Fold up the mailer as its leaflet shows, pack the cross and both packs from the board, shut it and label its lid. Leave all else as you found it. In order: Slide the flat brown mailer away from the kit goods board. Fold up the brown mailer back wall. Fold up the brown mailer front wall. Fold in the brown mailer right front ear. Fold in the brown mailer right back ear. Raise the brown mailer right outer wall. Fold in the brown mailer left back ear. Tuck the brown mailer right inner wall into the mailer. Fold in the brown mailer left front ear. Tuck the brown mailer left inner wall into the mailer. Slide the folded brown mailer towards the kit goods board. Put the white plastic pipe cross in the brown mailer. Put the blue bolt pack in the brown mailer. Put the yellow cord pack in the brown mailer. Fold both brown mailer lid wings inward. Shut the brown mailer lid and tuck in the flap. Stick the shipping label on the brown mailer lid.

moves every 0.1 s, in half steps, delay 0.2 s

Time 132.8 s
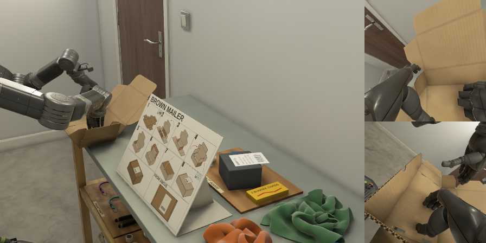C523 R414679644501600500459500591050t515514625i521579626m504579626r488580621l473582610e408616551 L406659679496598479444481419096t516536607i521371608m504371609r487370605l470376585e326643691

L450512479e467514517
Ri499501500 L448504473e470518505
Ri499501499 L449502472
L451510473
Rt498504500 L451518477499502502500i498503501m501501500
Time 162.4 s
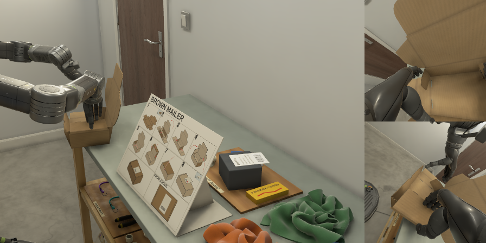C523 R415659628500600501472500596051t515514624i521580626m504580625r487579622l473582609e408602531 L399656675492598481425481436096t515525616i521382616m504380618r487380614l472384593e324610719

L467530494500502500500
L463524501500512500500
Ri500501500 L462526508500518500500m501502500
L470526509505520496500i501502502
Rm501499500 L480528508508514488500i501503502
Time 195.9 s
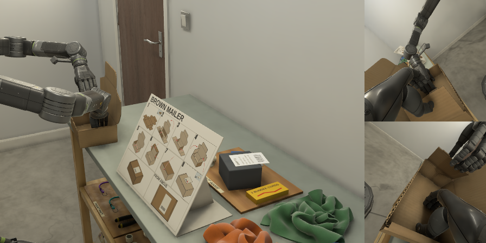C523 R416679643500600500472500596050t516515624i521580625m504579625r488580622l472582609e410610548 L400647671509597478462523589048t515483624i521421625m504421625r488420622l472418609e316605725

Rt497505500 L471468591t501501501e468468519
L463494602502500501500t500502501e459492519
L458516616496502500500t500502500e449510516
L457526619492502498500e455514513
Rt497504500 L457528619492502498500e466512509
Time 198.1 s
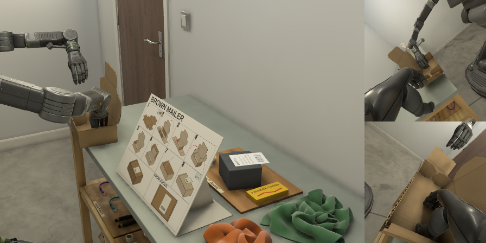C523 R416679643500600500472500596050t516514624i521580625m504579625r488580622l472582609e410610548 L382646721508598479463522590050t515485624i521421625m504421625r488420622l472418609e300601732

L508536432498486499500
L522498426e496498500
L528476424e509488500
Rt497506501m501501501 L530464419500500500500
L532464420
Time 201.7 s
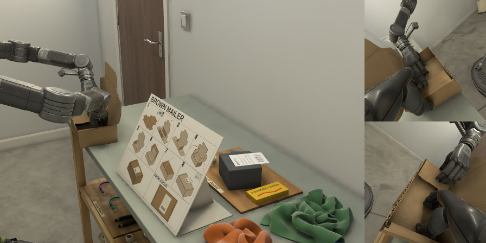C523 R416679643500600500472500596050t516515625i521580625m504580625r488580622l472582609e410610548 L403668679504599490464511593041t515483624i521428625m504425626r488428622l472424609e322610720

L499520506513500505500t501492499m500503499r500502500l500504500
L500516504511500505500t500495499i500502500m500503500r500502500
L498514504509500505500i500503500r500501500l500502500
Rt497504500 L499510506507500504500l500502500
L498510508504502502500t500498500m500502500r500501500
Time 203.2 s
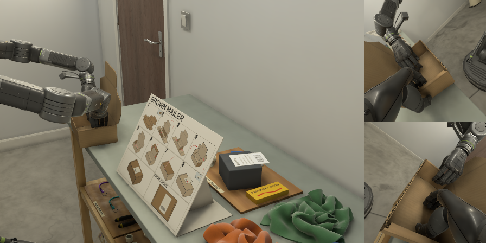C523 R416679643500600500472500596050t516515625i521580625m504580625r488580622l472582609e410610548 L402673682501600500468500595021t516468623i521432625m504432625r488433622l472435609e324609719

Lt500492498i500510498m500505499r500502499
Lt501490497
Rt501498500 Lt501489497i499510498
Lt501487496i499511497m500504499l500501500
R498500499t502497500 Lt501485496i499512497m500505499r500501500
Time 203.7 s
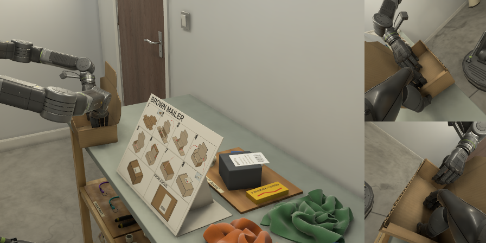C523 R417679643500600499473501596048t514517625i521580625m504580625r488580622l472582609e410610549 L403673682500600500468500595018t516468623i521434626m504434625r488435621l472437609e324609719

L497500501t501484495m500506499l500501500
Rt502497500 L496498503t501483494i500513496l500501500
Rt502497500 L495498504
Rt502496500 L496498503t502481493i500515495m501507497r500502499
hold
L498498499500502500500t502479492i499516495m501508497
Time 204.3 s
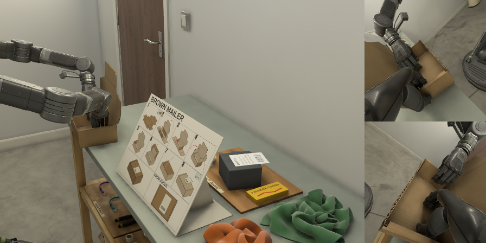C523 R417679643500600500472500596049t515516624i521580625m504580625r488580622l472582609e410610548 L402673682500600500468500595017t516467623i521434626m504435626r488436621l472439609e324609719

hold
Rt500497500 Lt502477491i499517495
Lt502475490i499518494m500509497l500501500
hold
L498496499t502473489i499519494m500510497
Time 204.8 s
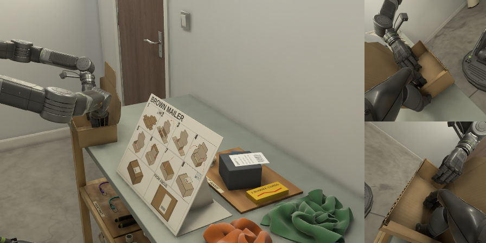C523 R417679643500600500472500596050t516515624i521580625m504580625r488580622l472582609e410610548 L402673682500600500469500595017t516467623i521435626m504435625r487436621l472439609e324609719

Rt500497500 Lt502472488i500520493r500502500
L498496499t503471487
L498496499t503470486i500521492m501510496
hold
Lr500502500
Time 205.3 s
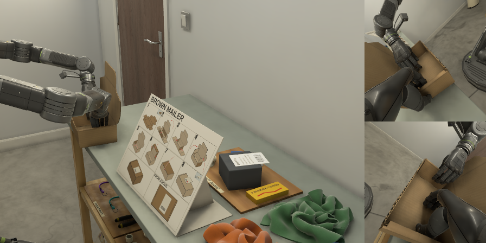C523 R417679643500600500472500596051t515514624i521580625m504580625r488580622l472582609e410610548 L402673682500600500469500595015t516466623i521435626m504436626r487437621l472440609e324609719

Lr500503499
Rt500505500i500499500m500500501 Lt502473487i498519493m500509497l501502500
Rt500510499i500497500m500499500 Lr500502500l501503500
Rt500511499i500496500
Li499518493m500508497l500502500
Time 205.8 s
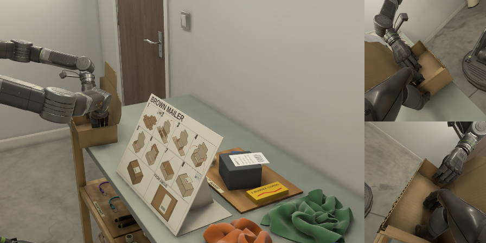C523 R417679643500600500472500596052t515512624i521579625m504578625r488580622l472582609e410610548 L402673682500600500469500595004t516460621i522441624m505441624r487440620l472440609e324609720

Rt500501500i500499500 Lt503475487r501502500l500502499
Rt500497500i500501500m500501500
Rt500496501 L498496499
Rt500496501 Lt502474487i497518493m500508497r500502499
Ri500501501
Rt500496501i500502501m500501501 L497496501
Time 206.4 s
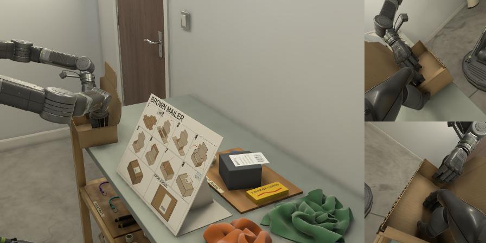C523 R417679643500600500472500596042t515520623i521577625m504577625r488580622l472582609e410610548 L402673682500600500469500595004t517460622i523441625m505442624r488442621l473443609e324609719

Rt500496500
hold
L500496500
Rt500496500i500504500m500502500r500502500l500502500 L500498500
Rt500491500i500511500m500509500r500507500l500507500 L500502500
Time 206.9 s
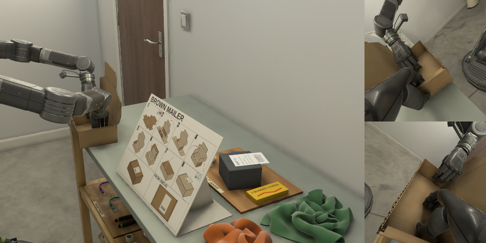C523 R417679643500600501472500596047t515516624i521577625m504579625r488580622l472582609e410610548 L402673682500600500469500595004t516460622i520442625m504442624r488442621l472443609e324609719

R495490497498502499500t500490500i500515499m500512499r500509500l501506500 L498506499
R489450495494506499500i500514499m500512499
R484406492490514497500i500506499m500507500
R481384493487520498500i500499500m500500501e514422485
R476396494489524499500i500496501m500497501e512426495
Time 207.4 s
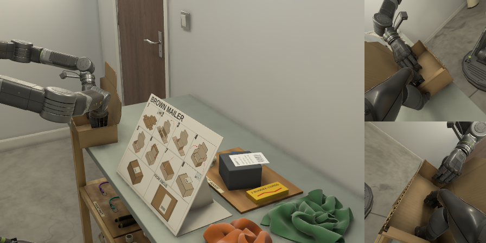C523 R416677643500600499474501596069t515507624i521591625m504590625r488588622l473588609e410608547 L402673682500600500469500595004t516460622i520442625m504442624r488442620l472443609e324609719

R475418501491528500500
R472438506491532500500m500498500
R470460509492538503500 Lm500509496r500501500l502500500
R469472513494540504500
R468478515495542504500
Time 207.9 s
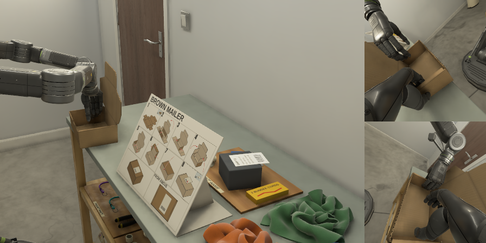C523 R412656641501600492492508599069t515505624i521589625m504589626r488589622l473588609e412593546 L402673682500600500469500595004t516460622i520442625m504442624r488442620l472443609e324609719

R467480517494544504500
R467482517496544503500 Lr500502500l499500500
R468484518499542502500
R467488521504540502500
R467494526507540499500
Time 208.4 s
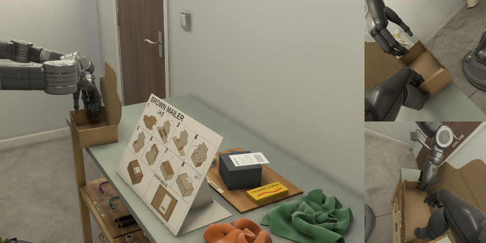C523 R404650645495599487525514596068t515505624i521589626m504589625r488589622l473588609e413589551 L402673682500600500469500595003t515460622i520442625m503442624r488442621l474443609e324609719

R465502529513538497500
R466506532518536496500e498514539
R464510535522534493500e497526541 Lm501509495r500503499l500501500
R463514537525534490500e494540542
R462518539527534491500e490550549
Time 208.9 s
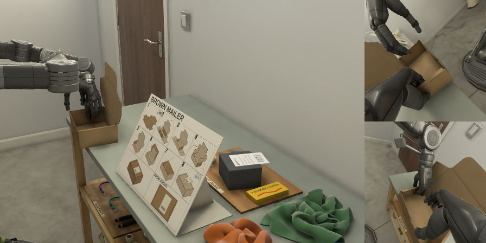C523 R396649652493600497557506582068t515505624i521589626m504589625r488589622l473588609e413590559 L402673682500600500469500595003t515460622i520442625m503442624r488442621l473443609e324609719

R464516540529532492500
R463518542527532491500
R463516542528534490500
R463518542528534490500
R466516536525530490500
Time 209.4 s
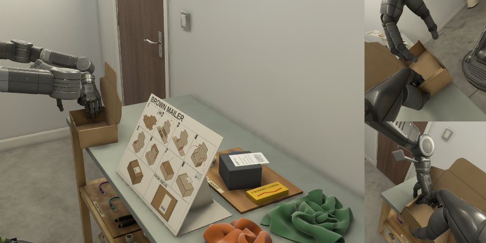C523 R388653662502598520576486563068t515505624i521589626m504589625r488589622l473588609e411601570 L402673682500600500469500595003t515460622i520442625m504442624r487443621l473443609e324610719

R476510524517520493500
hold
hold
hold
hold
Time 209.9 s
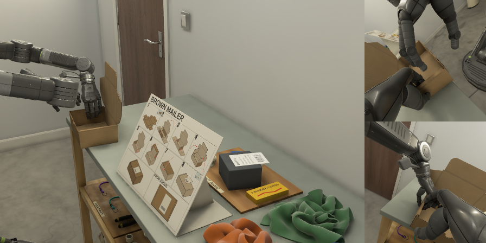C523 R382656670513593535586472543068t515505624i521589626m504589625r488589622l473588609e405612582 L402673682500600500469500595003t515460622i520442625m504442624r487443621l473443609e324610719

Lt502474488m501509496l500501500
R499498497
R500498496
hold
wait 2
R508528502504498502500e501508489
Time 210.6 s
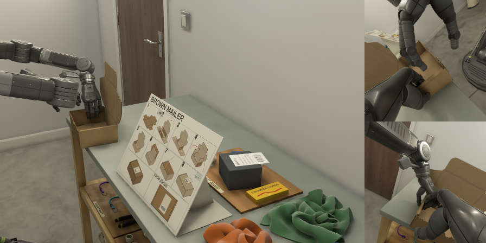C523 R383656670513593534586472543068t515505624i521589626m504589625r488589622l473588609e405612582 L402673682500600500469500595004t515460622i520442625m504442624r487443621l473444609e324610719

R514554503505496503500e498520481
R515560501
R508542497
R502530496
R500534496i500499500
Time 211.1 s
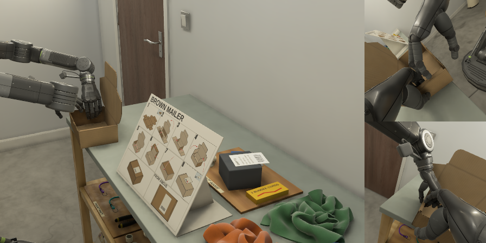C523 R385664671511592537585472544068t515505624i521589626m504589625r488589622l473588609e404615579 L402673682500600500469500595004t515460622i520442625m504442624r487443621l473444609e324609719

R502532496
R504530497i499496501
Ri498494501
Ri498493501
Ri497492501
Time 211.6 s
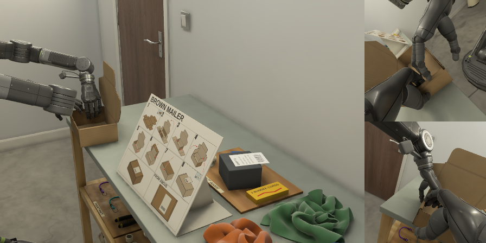C523 R384666671514590540584468543071t515505624i523593625m504589625r488589622l473588609e404617579 L402673682500600500469500595004t515461622i520442625m504442624r487443621l473444609e324610719

Ri497491501
Ri497490501 Lt502481492i500513495m501507497l499501500
Lt501487495i500510496m500506497r500501499
Ri497489502 Lt501491497i500508497m500504498r500501500
Ri497488502 Lt500494498i500506498
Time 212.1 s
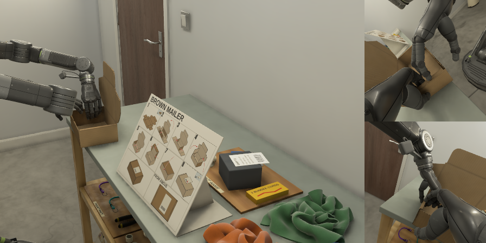C523 R384666671515590541584467543070t515505624i522592625m504589625r488589622l473588609e403617579 L402673682500600500469500595004t515461623i521442625m505442624r487443621l472444609e324610719

Lt500496499i500505499m500503499r500499500
Ri498488501 Lt500497499i500504499m500502499r500501500
Ri498487500 Lt500498500l501500500
Lm500501499r501500500
Ri498487500 Lm500502499r500501500l501501500
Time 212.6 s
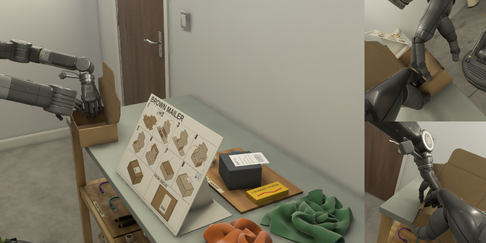C523 R384666671515590540584467543070t515505624i521591626m504589625r488589622l473588609e404617579 L402673682500600500469500595006t514463623i521442626m504442624r487443621l472444609e324610719

Ri498487500 Lt501496499
Ri498486500 Lr499500500
R502522496491500509500t500504500i499491500m500497500r500498500l499497500 Lt501497499i500503499m500501500r501500500
R502502492t500510500i500490500m500492500r500492500l499491500 Lt500499500i500501500r501500500
R504478488488496510500t500513500i500487500m500488500r500488500l499488500e513472493 Lt500501500i500499500m500499500l500499500
R509462482482490513500t500512500m500488500r500488500l500489500e522450484 Lt500502500i500499500m500499500r500499500l500498500
R515454480477484513500t500510500i500488500m500488500r500488500l500495500e528436476 Lt500502500i500498500m500497500r499497500
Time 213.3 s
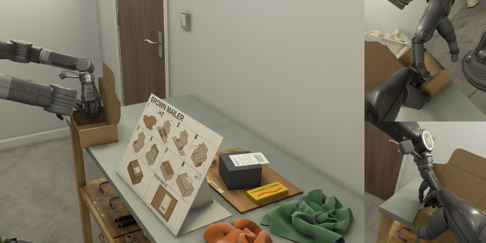C523 R385665670514591539584468544064t515509624i522590625m504586625r488586622l473584609e404617578 L402674682500600500469500595007t515463624i521442626m504442624r488443621l473445609e324610719

R521458473474478516500t500507500i500493500m500495500r500495500l500496500 Lt500503500i500497500m500497500r499496500l500497500
R522462471471476517500t500502500m500495500r500495500l500497500 Lt500506500i500493500m500494500r500492500l500493500
R526464471469474516500t500502500i500495500 L499498497t500512501i500489500m500489501r500488500l499485500
R527466473470474514500t500502500i500498500l500499500 Lt500514501i500487500m500486501r501489500l500483500
R528472472473472513500t501511498i500494499m500496499 Lm500490501r500490500l500487500
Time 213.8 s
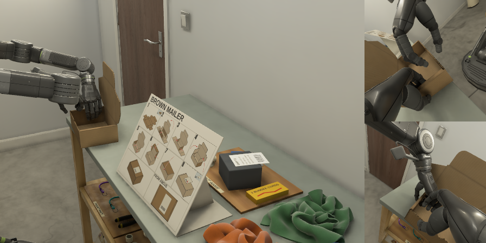C523 R388658665500597523580486558034t515523624i521573625m504571626r488572622l472573609e410604572 L402674682500600500469500595015t514467624i521438626m504438624r487439621l473441609e324610719

R527476469477470510500t500501500i500499500m500499500 Lt501506500r500494500l500492500
R530480464479466505500m500501500
R532484460483464502500m500502500e507464461
R532492456487462500500e505472455
R533496454490460497500e503480450
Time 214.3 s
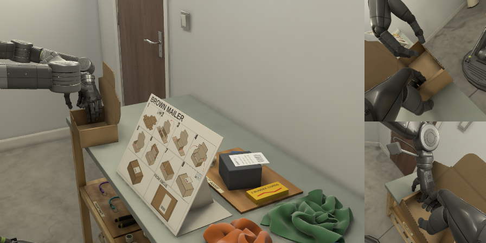C523 R395652657489599500564508576027t515527624i521569625m504568625r488570622l472572609e412592565 L402674682500600500469500595041t515481625i521425626m504425626r488425622l472423610e324610719

R533500454494458495500e501490449
R534502457496458494500e500494453
R532504460500458496500
R529506461501458498500
R526510462504458500500
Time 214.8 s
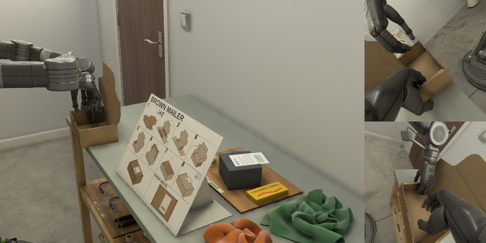C523 R403651647493599488536513592030t515524624i521569625m504569625r488570622l472572609e413588554 L402674682500600500469500595041t515481625i521425626m504425626r488424622l472422610e324610719

R525510465507458499500
R525510468509458500500
R525512470509456500500
R525512468509456500500
R524512467509458500500
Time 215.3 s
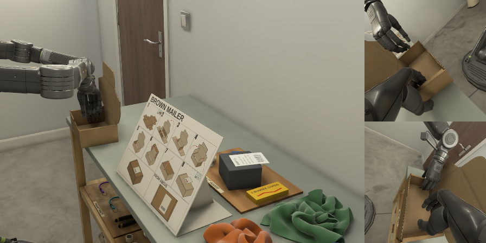C523 R410653639498599490503510599030t515524624i521569625m504569625r488570622l472572609e412590543 L402674682500600500469500595041t515481625i521425626m504425626r488424622l472422610e324610719

R525512468509458500500
R524512467509458500500e495522488
R523512469507458499500e496520494
R522510471508460497500e497516496
R515508480505472498500
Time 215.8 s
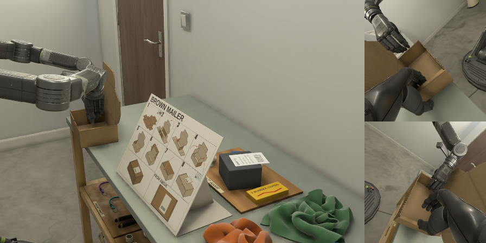C523 R416657632499600497469503595030t515524624i521569625m504569625r488570622l472572609e411596537 L402674682500600500469500595041t515481625i521425626m504425626r488424622l472422610e324610719

hold
hold
hold
hold
hold
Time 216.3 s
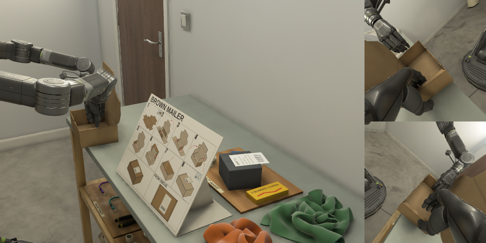C523 R419658628500600500451499587030t515524624i521569625m504569625r488570622l472572609e410599536 L402674682500600500469500595041t515481625i521425626m504425626r488424622l472422610e324610719

L496498500
R497498501 L494496499
hold
hold
hold
R497522501t500503500i500497500m500497500r500497500l500497500 L490492497500502500500t500495500i500505500m500505500r500504500l500502500
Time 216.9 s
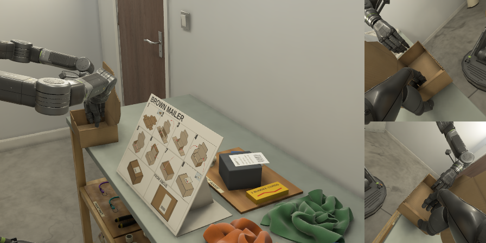C523 R419658628500600500451500587030t515524624i521569625m504569625r488570622l472572609e410599536 L402674682500600500469500595041t515481625i521425626m504425626r488424622l472422610e323610720

R496544503500502500500t500507499m500499500 L483484494500506500500t500494500i500506500m500506500r500505500l500508500
R495562502t500502500i500498500m500499500l500498500 L479480493500508500500t500494500i500506500r500505500l500509500
R496556503t500506499i500497499m500499500l500499500 L480480494500508500500t500495500i500505500m500505500r500505500l500504500
R496538500t501513497i499493498m500496499 L485486494500506500500t500496499i500503499m500502499r500504500l500503500
Rt500501500i500499500m500499500 Lt501488497i500507498m500504499
Rt500495501i500502501 Lt500498500i500502500m500501500
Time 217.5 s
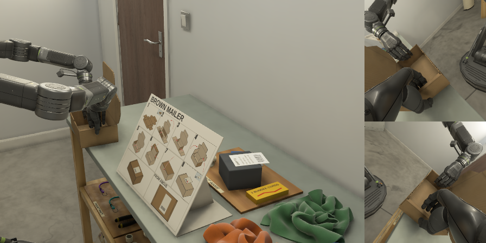C523 R419668628499600500452500588023t515529624i521566625m504568625r488567622l472569609e410604538 L398671681500600500473500596029t515475625i521431626m504431626r488430622l472430610e321608721

Rt499489502 Lt500493499i500504500m500503500
Rt500494501 Lt500490497i500506499m500504499
Rt500504500i500495500m500496500r500495500l500495500 Lt499499501i500503500m500505500r500505500l500506500
Rt500505500i500495500 Lt499506502i500503501
Rt500505500i500495500m500495500r500495500l500495500 Li500497501m500503501r500505500l500506500
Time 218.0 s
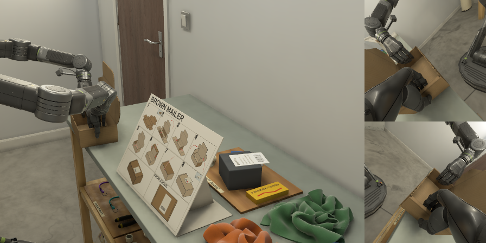C523 R418670629500600500452500588025t515527624i521566625m504567625r488567622l472569609e409605538 L398670681500600500474500597014t516466623i521438625m504436625r488433621l472431610e321608722

Rt500504500i500495500m500495500r500495500l500494500 Lm500504500r500505500l500506499
Rt500504500i500495500m500496500r500495500l500495500 Lt500502500m500505500r500505500l500506500
Rt500504500i500495500m500495500r500495500l500494500 Lm500505500r500505500l500506500
Rt500504500i500494500m500495500r500494500l500494500 Lm500505500r500505500l500505500
Rt500499500i500499500m500495500r500495500l500494500 Lm500505500r500505500l500505500
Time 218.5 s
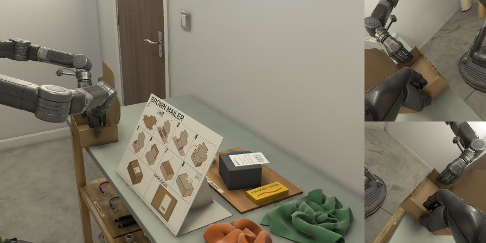C523 R418670628500600500452500588011t515533624i521558626m504560625r488559622l472561609e409605538 L398670681500600500474500597017t515471625i521437625m504442625r488440622l472441609e321608721

Rm500495500r500495500 Lt501494499i500502499m500501499r500503500l500500499
Rm500495500 Lt501486496i500506498m501502498r500501500l500499500
Rt500510498i500492498m500499499r500496500l500497500 Lt502479493i500510497m501504497l500498500
Rt501519495i499489497m500498498r500497499 Lt502481493i500509497m501505497
Rt502525491i499486495m500497497r500497498 Lt501485495m500507497r501504498
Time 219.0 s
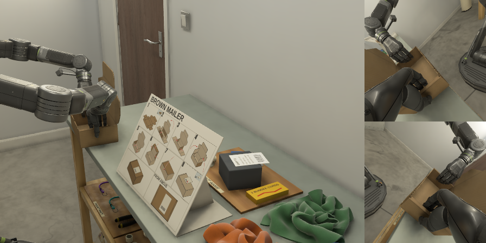C523 R418670629500600500452499588009t515532625i521557626m504554626r488553622l472554609e409605538 L398670680500600500474500597013t515469624i521438625m504445626r488446622l472446609e321608721

Rm501496497r500496498 Lm500508496
Rt502524491i499486495m501495498l501499500 Lt501485495i499506499m500508497l500501500
Rt502523491r501496498 Lr500503499
Lt501484494i499507498m501508497
Ri498486494r501496498
Lt501483494i500507497m501509496l500502500
hold
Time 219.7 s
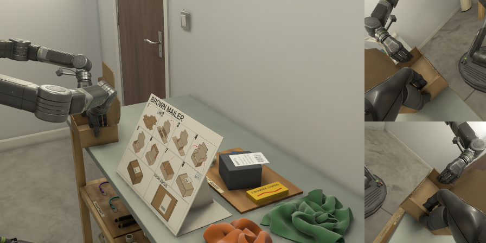C523 R419670628500600500452500588004t515535625i522554626m505553625r488551622l473550610e409605538 L398670681500600500474500597005t516463623i520443624m504445626r488446621l472445609e321608721

R499496502 L499494502
R503488504 L501488503
R510484516 L506484514498498499500
R523486534501498498500 L516488531498496499500
R534492551500496500500e511500566 L524492549500494500500
R540496561498494499500e508504581 L530496556500494500500
